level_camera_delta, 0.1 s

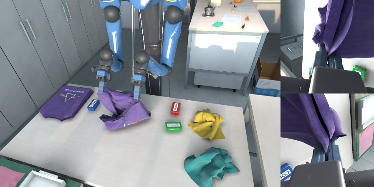R -282 658 850, -21 76 -62, -24 -65 -72, 8. L -74 658 783, -21 76 -61, 24 65 72, 8. Base. Camera 1713, -5 63 78, 100 8 0

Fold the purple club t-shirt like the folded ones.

R499480496491500503497 L499480496491500503497 B500500500
